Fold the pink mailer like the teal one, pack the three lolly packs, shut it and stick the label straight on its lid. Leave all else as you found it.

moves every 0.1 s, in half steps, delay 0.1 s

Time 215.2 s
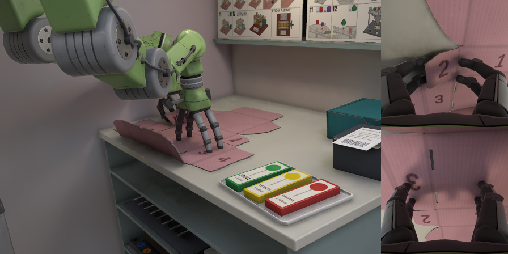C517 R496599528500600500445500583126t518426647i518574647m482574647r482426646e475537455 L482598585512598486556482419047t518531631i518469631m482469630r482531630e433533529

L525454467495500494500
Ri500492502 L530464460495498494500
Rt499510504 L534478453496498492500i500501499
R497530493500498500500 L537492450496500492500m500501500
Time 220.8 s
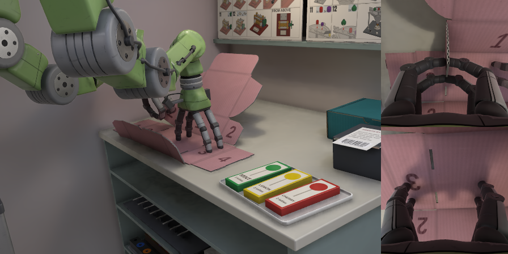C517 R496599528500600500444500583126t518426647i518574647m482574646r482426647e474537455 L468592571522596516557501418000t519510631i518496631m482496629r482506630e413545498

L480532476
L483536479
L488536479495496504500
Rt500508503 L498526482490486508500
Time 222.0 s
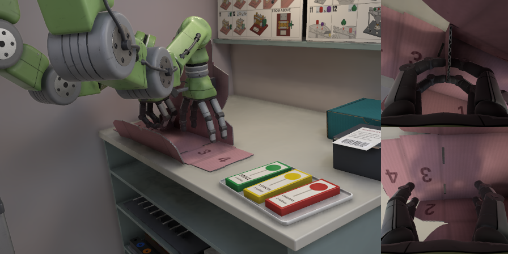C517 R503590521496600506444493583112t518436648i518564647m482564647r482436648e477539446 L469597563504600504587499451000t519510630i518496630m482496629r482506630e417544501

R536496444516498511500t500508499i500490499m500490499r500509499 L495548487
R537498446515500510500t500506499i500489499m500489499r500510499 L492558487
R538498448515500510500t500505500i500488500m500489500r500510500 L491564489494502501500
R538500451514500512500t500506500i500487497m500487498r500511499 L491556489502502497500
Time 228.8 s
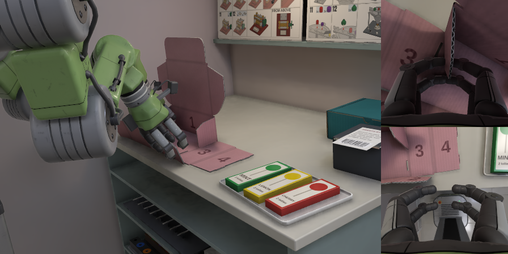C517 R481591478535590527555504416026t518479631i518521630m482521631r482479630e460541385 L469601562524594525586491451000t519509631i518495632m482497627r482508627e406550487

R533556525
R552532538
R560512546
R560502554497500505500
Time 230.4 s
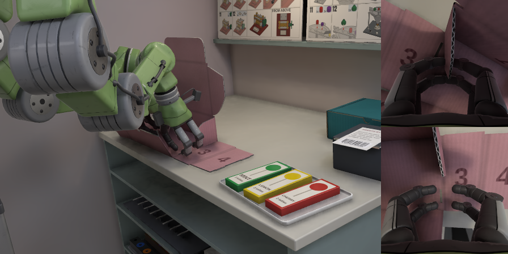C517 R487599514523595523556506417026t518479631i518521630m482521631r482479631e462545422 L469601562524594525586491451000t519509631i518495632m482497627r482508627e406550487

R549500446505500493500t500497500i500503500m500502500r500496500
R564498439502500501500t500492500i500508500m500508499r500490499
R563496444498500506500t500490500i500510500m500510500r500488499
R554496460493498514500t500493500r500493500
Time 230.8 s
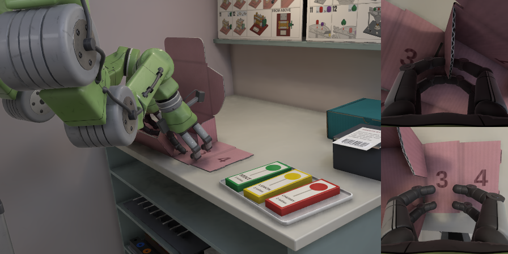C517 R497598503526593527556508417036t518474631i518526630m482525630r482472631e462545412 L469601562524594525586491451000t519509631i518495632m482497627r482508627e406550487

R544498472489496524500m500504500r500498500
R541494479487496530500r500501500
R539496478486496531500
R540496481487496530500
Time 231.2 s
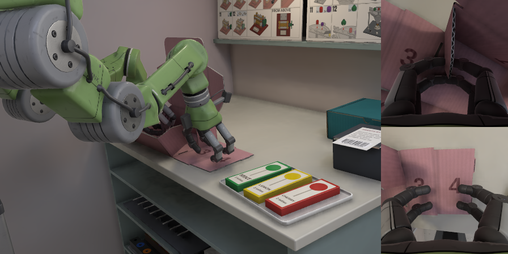C517 R507597496508598520556512418047t518469631i518531630m482531631r482468631e467542417 L469601562524594525586491451000t519509631i518495632m482497627r482508627e406550487

R537496482488498528500
R522496489493498517500
R507498497497500505500
hold
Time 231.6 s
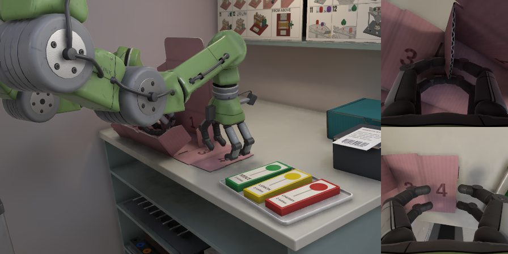C517 R512597493491599514555516418047t518469631i518531630m482531631r482469631e473540423 L469601562524594525586491451000t519509631i518495632m482497627r482508627e405550487

hold
hold
hold
hold
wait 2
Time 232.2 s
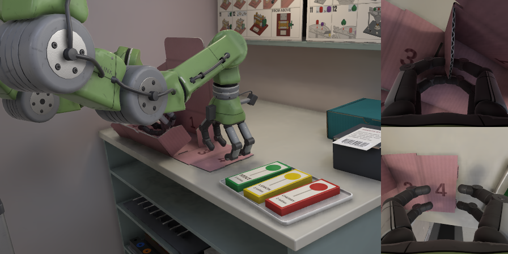C517 R512597493492599513555516418047t518469631i518531630m482531631r482469631e473540423 L469601562524594525586491451000t519509631i518495632m482497627r482508627e406550487

R500510500
R500520500499498502500
R501524498
R501522498500498500500
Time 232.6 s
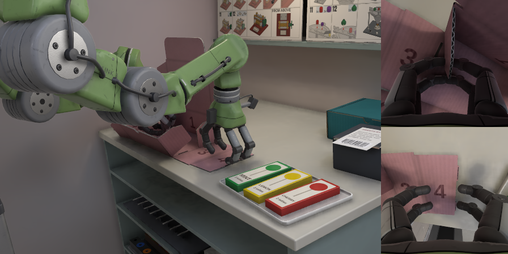C517 R513601492491599512556516418047t518469631i518531630m482531631r482469631e473541423 L469601562524594525586491451000t519509631i518495632m482497627r482508627e406550487

R497514505
R491504513
R489500516
R490500515
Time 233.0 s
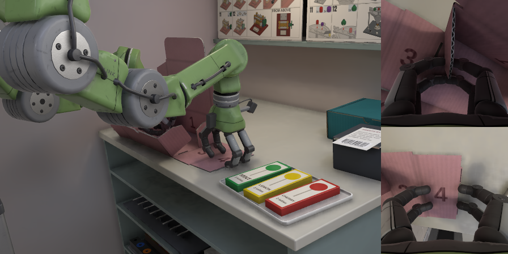C517 R511602494491599512556515419050t518469631i518534631m482534631r482469631e473541424 L469601562524594525586491451000t519509631i518495632m482497627r482508627e406550487

R492496512
R493492510i500495500m500495500
R493486510i500494500
R493480510i500492499m500492499
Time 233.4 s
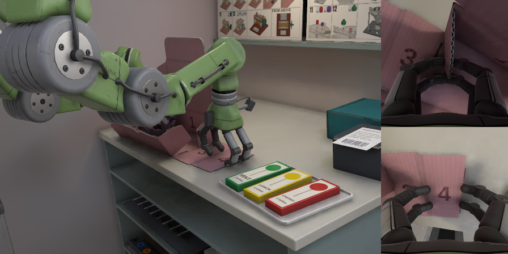C517 R511600495491599512556515419052t518469631i518537632m482537632r482469631e473541424 L469601562524594525586491451000t519509631i518495632m482497627r482508627e406550487

R492474512i500491498m500491498
R490470515i500489498m500489498
R484468520i500488497m500488497
R480466525i500487497m500487497
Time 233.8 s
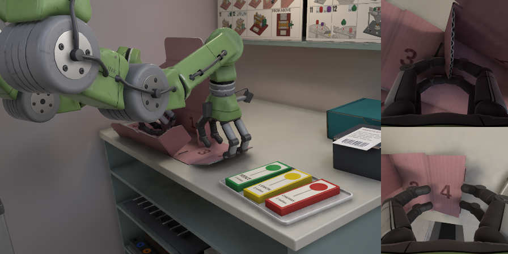C517 R510593497492599512556515418053t518469631i518537632m482537632r482469631e473539425 L469601562524594526586491450000t519509631i518495632m482497627r482507627e406550487

R475468533i500486496m500486496
R475474533i500485496m500485496
R494482508i500485497m500485497
R517498475i500488498m500488498
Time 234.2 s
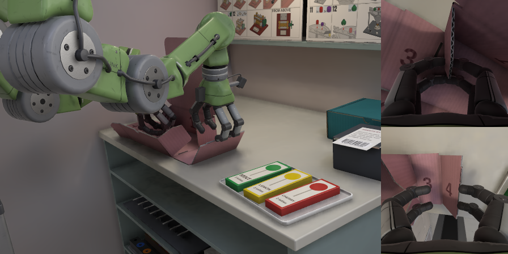C517 R508587499491599512556515419040t518469631i518524628m482524628r482469631e473536428 L469601562524594525586491451000t519509631i518495632m482497626r482508627e406550487

R528520459i500497500m500497500
R528544459i500506502m500506502
R517560475i500509503m500509503
R505560493
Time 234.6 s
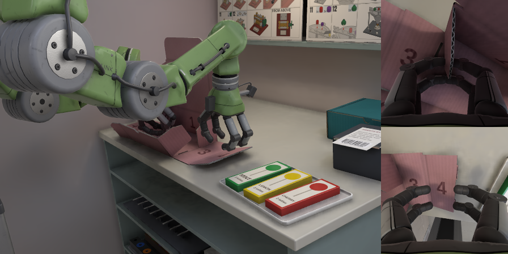C517 R513595492490599513556516419043t518469631i518527630m482527630r482469631e473539423 L469601562524594525586491451000t519509631i518495632m482497627r482508627e405550487

R499536502
R498512503
hold
hold
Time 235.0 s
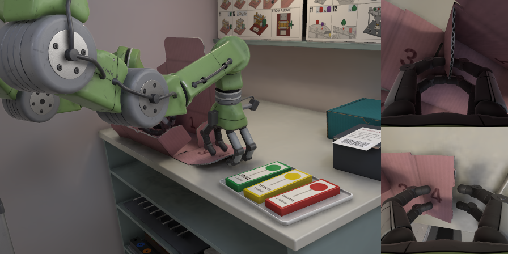C517 R513600492491599513556516419046t518469631i518531631m482530631r482469631e473541423 L469601562524594525586491451000t519509631i518495632m482497627r482508627e405550487

R484502523
R469502545501502498500
R465490551501502491500
R467476545501502484500
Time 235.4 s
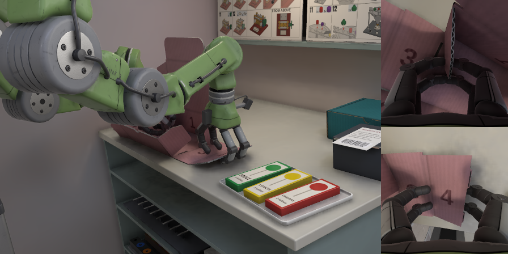C517 R507599500495599513556513418047t518469631i518532631m482531631r482469631e472541426 L469601562524594525586491451000t519509631i518495632m482497627r482508627e405550487

R471468538498502479500
R473470532491500474500
R471472531485500473500
R470472530482500473500i500497499
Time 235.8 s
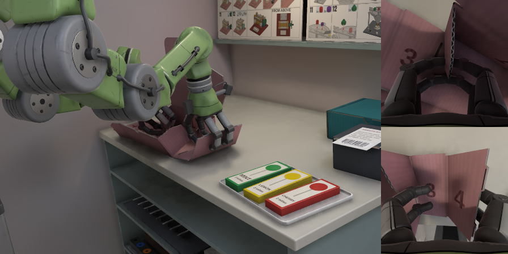C517 R502592507515599505556496417049t518469631i518534631m482533631r482469631e469539430 L469601562524594525586491451000t519509631i518495632m482497627r482508627e406550487

R466470532480500476500t500499501r500501500
R463468536481500478500t500502501i500494499m500495499r500505499
R466464542491498482500t500504500i500490498m500491498r500508498
R468464546505498486500t500505498i500490497m500490497r500508497
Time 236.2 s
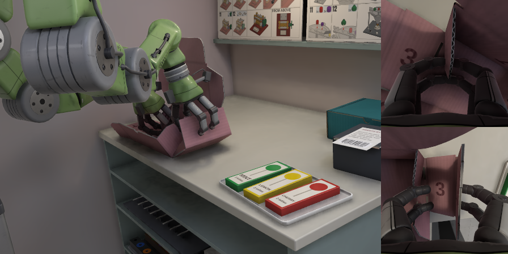C517 R497586514528596496555480419044t518470631i518530631m482532630r482473630e466533441 L469601562524594525586491450000t519509631i518495632m482497627r482508627e405550487

R470468550517498492500t500498499i500501499m500499500r500496501
R473472554525498495500t500497500
R475476558530498499500m500501502
R478476553530500502500
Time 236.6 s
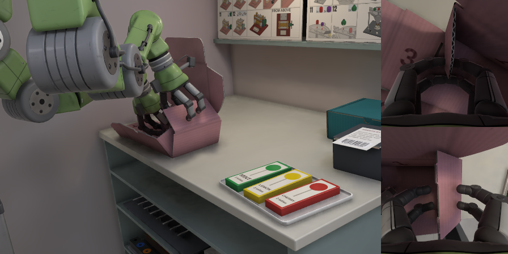C517 R491579525533594512556491418045t518469630i518530630m482532630r482470630e463533442 L469601562524594525586491450000t519509631i518495632m482497627r482508627e405550487

R495468521527510504500m500499501
R516458487524522504500
R527458468521528505500m500498500
R529464462518528505500
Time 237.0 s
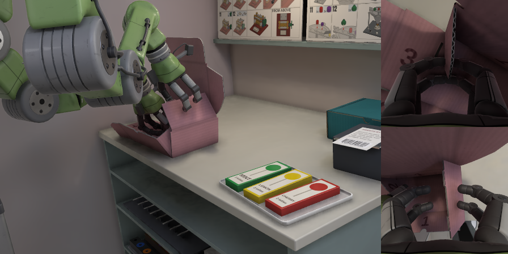C517 R493569524533591526542511410046t518469631i518531630m482532631r482469631e463536436 L469601562524594525586491450000t519509631i518495632m482497627r482508627e405550487

R532478457518530505500m500498499
R535490453517530504500
R537496450515530506500m500499499
R535498449515530506500m500501500
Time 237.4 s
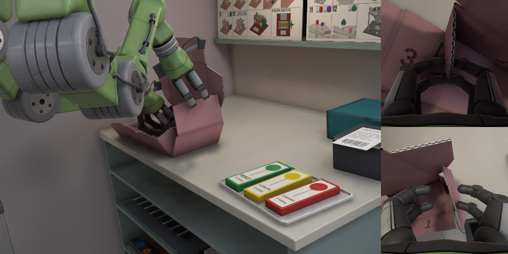C517 R501566513535588531520525405046t518469631i518531630m482530631r482469631e464539426 L469601562524594525586491450000t519509631i518495632m482497627r482508627e405550487

R535500449515530506500m500501500
R535502449515530506500t500498501i500502502m500502501r500498501
R536506452514532505500t500495507i500508510m500507509r500492509
R532508454514530505500t500490513i500509514m500509514r500491514
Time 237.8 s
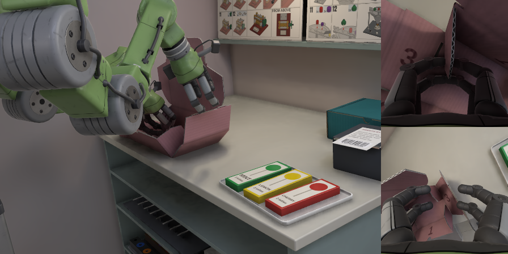C517 R509567502539586533497537407055t518465635i518537637m482536636r482464636e463543416 L469601562524594525586491450000t519509631i518495632m482497627r482508627e405550487

R529512457514530507500t500487513i500512512m500512512r500488512
R528514459516530509500t500484508i500517507m500517507r500483507
R527516458514530507500t500481503i500518503m500518503r500482503
R524516461512528508500
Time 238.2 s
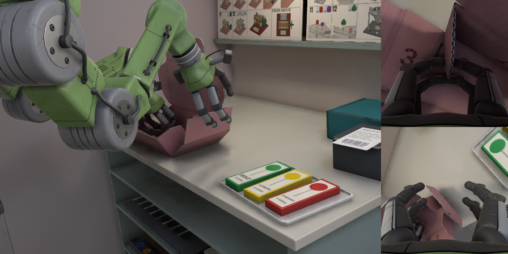C517 R515570492541585534474546415097t518444647i518556647m482556647r482444647e461546407 L469601562524594525586491450000t519509631i518495632m482497627r482508627e405550487

R516510477508518506500t500493500
hold
hold
hold
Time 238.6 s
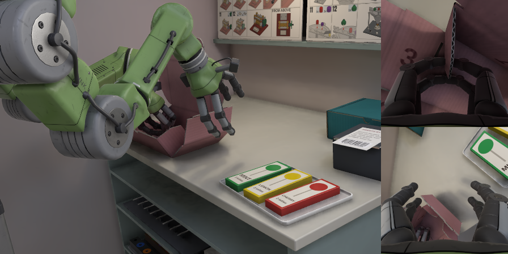C517 R516571490541585534469548418104t518440647i518560647m482559647r482441647e460547405 L469601562524594525586491450000t519509631i518495632m482497627r482508627e405550487

hold
hold
R477518487499504504500
R453534473500510510500
R443538466500512510500
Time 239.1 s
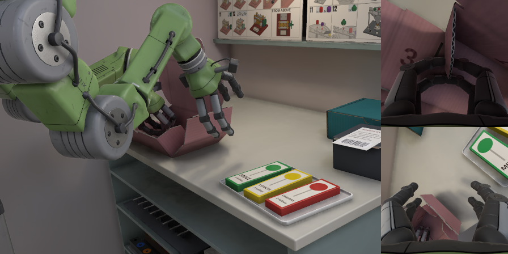C517 R511574487539586533464547419104t518440647i518560647m482560647r482440647e458547401 L469601562524594525586491450000t519509631i518495632m482497627r482508627e405550487

R445536467502512511500
R444534479501512513500
R442528496501512513500
R446514526500512510500
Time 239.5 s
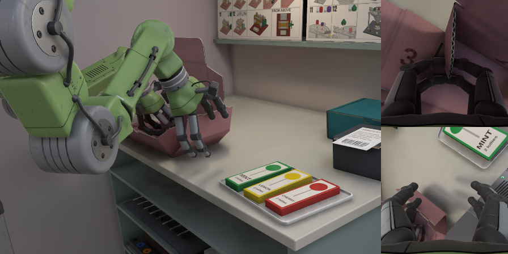C517 R500581482536588531454545423104t518440647i518560647m482560647r482440647e456548393 L469601562524594525586491450000t519509631i518495632m482497627r482508627e405550487

R450502551503510507500
R455496562503510507500
R458496561501508506500
R461498556502506504500
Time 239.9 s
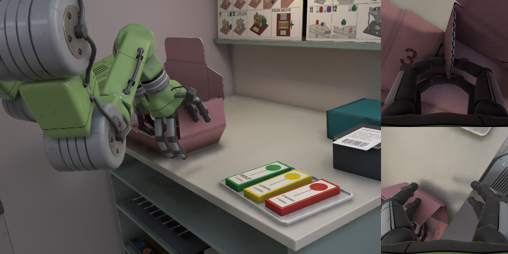C517 R490581492534589529446544428104t518440647i518560647m482560647r482440646e460548403 L469601562524594525586491450000t519509631i518495632m482497627r482508627e405550487

R465500551
R469504549498500506500
R472508548493500510500
R476510549490498515500
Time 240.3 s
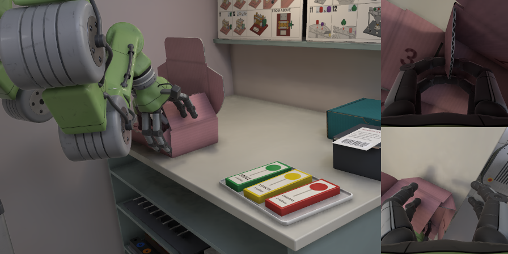C517 R482582504531591527442541429104t518440647i518560647m482560647r482439646e460548414 L469601562524594525586491450000t519509631i518495632m482497627r482508627e405550487

R483510546488498518500r500501501
R500508539490498515500
R517510531492496509500r500505502
R527510528493496507500r500507503 L494532491
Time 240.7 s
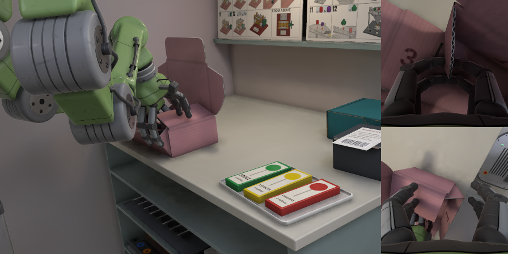C517 R481581512522594524439533428104t518440647i518560647m482560647r482436645e461546425 L469601562525593526586491450000t519509631i518495632m482497627r482508627e406550487

R531510526491498506500r500508503
R532510527491498506500r500508503
R535512527489498505500m500488503
R525512520m500482504r500507502
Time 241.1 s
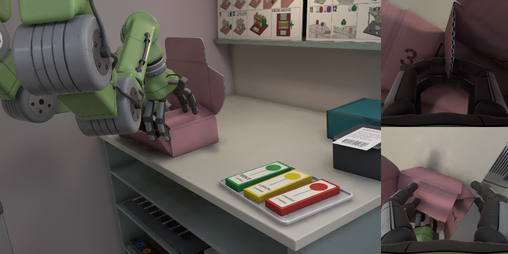C517 R486580516520595523439531427104t518440647i518560647m482577642r482439646e463544430 L469601562525593526586491451000t519509631i518495632m482497627r482508627e406550487

R515514513491500503500m500475506
Rm500470507
Rm500467507r500505502
R505516506494502501500m500463507
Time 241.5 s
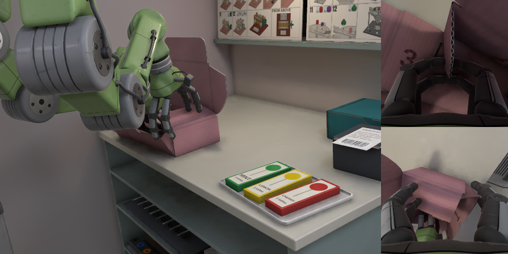C517 R486580517519596523439529426104t518440647i518560647m482578641r482440646e464544431 L469601562525593526587490451000t519509631i518495632m482497627r482508627e406550487

R493512495500502493500m500460506
R481506485507502483500m500458506
R474502477512504479500m500473501
R477498477515504479500m500488500
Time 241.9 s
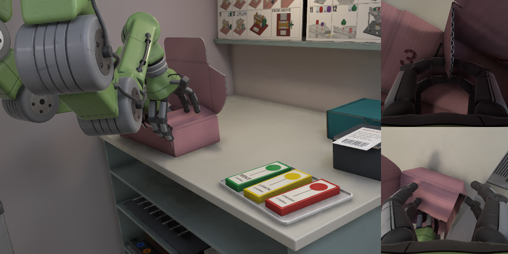C517 R484580514526593527441537428104t518440647i518560647m482543648r482442647e461547424 L469601562524594525587490451000t519509631i518495632m482497627r482508627e405550487

R486504485516504480500m500498500r500503501
R496510495517506482500m500518500
R509506504508504491500m500523499r500501500
R518500512497500501500m500520499
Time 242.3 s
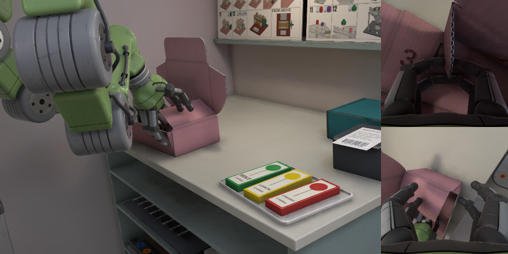C517 R482581512540584536445554436104t518440647i518560647m482545648r482442648e460550416 L469601562525594525587490451000t519509631i518495632m482497627r482508627e405550487

R522496518493498507500
R522496518493498507500r500499499
R522496518493498507500r500498499
R519496515493498507500
